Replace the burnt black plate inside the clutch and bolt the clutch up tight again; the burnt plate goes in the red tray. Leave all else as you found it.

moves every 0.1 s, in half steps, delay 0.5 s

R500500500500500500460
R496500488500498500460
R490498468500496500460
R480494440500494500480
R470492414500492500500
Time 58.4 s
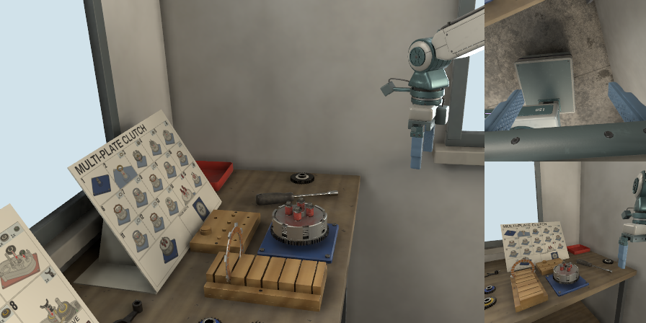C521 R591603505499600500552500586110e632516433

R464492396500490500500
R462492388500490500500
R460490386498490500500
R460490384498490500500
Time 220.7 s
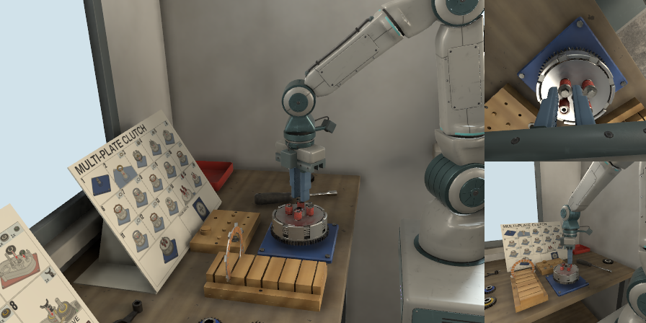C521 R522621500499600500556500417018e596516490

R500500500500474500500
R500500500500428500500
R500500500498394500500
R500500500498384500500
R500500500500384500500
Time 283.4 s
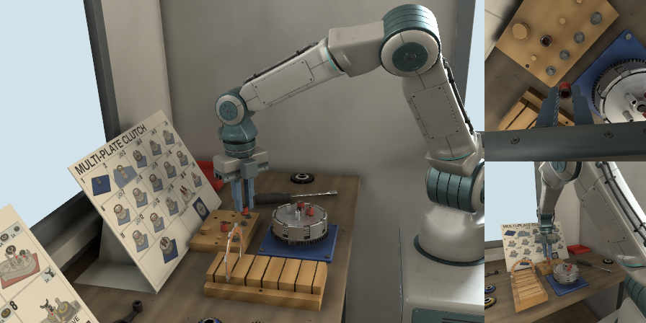C521 R487622490501600500586499551016e565531459

hold
hold
hold
hold
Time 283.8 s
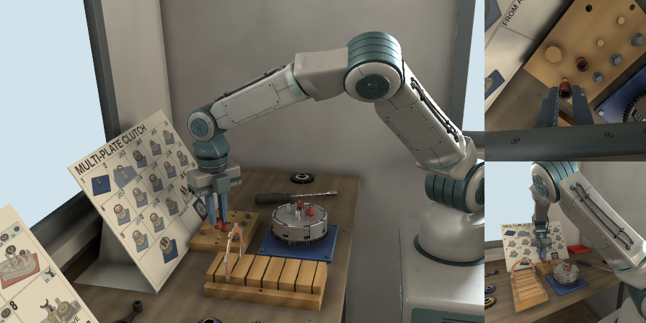C521 R474631491500600500586500551016e549542458

hold
R502500500
R502504500
R502508500
R500510500
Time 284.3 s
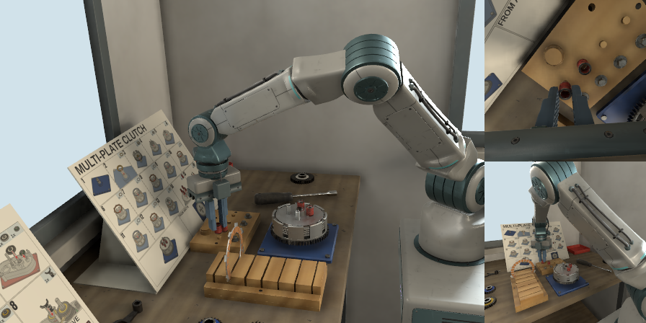C521 R474632491500600500586500551016e549542458

R500510500
R500510500
R502510502
R500510502
R500510500
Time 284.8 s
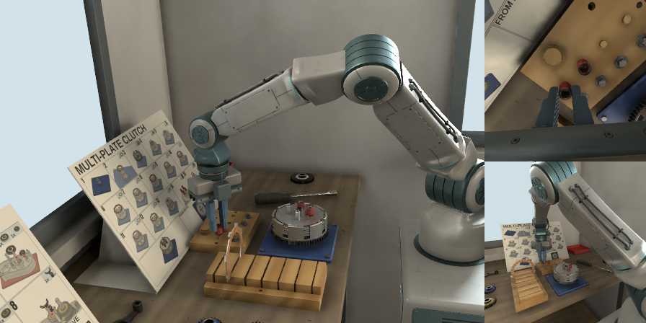C521 R475634491500600500586500551016e549542458

hold
R500500500
hold
hold
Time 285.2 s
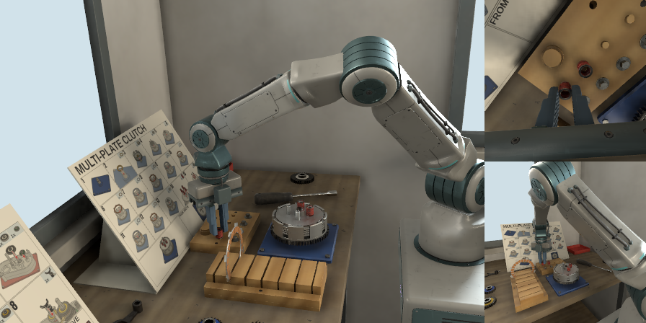C521 R475636491500600500586500551016e548543458

hold
hold
hold
R500500500500500500510
R500500500500500500509
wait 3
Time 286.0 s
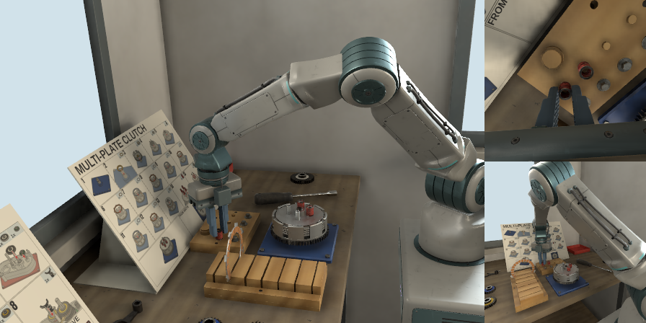C521 R474637491500600500586500551016e547543458

hold
R504478500
R512456502
R540450508
R572458512
R602462518
R622464522
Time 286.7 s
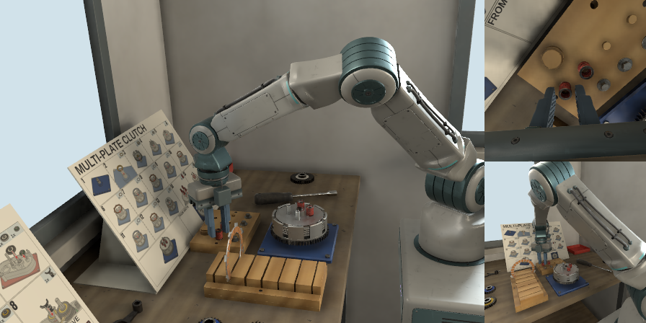C521 R474637491500600500586500551025e547543458

R630464522e622434544
R626466520e628440564
R602476516e614452582
R580484516e598466608
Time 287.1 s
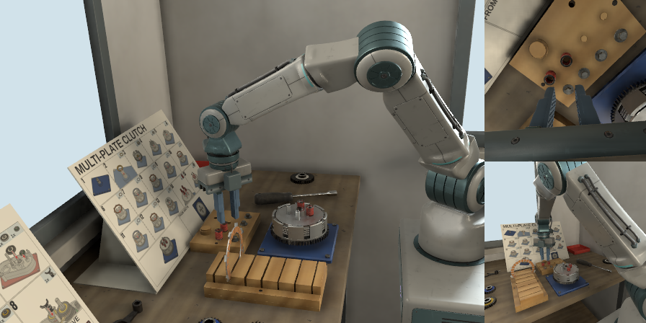C521 R483627492500600500586500551025e557535459

R554500512e566482596
R530516506e524494542
R512518502e500500498
R504510498e498500490
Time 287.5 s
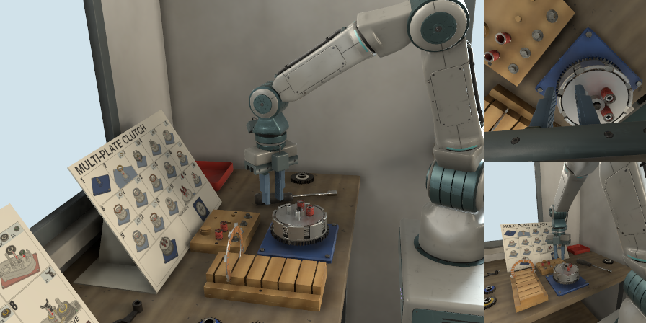C521 R509620497499600500586501551025e582521470

Re500500496
hold
hold
R500504502
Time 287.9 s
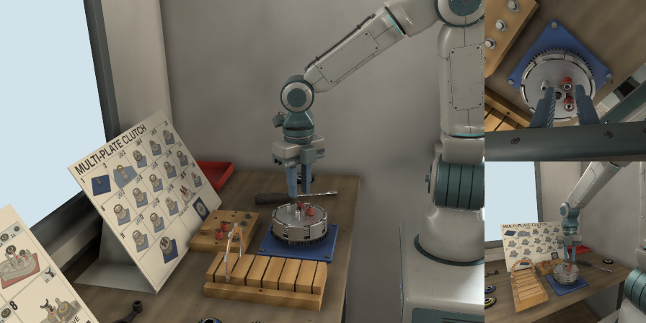C521 R522620500500600500586500551025e596516488

R500514502e486502470
R500520500e482504464
R500518500e484504470
R500512502e490502482
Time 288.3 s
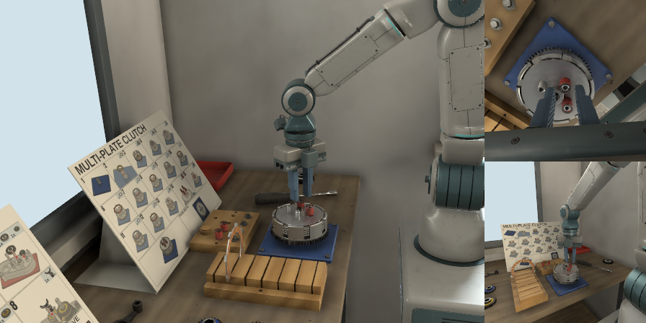C521 R522621500500600500586500551025e596516487

Re496500492
hold
hold
R500500500500500500487
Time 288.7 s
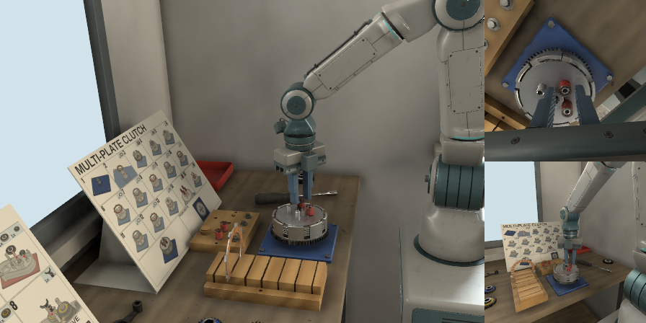C521 R522624500500600500586500551025e593517482

hold
R500500500500500500494
hold
R500500500500500500494
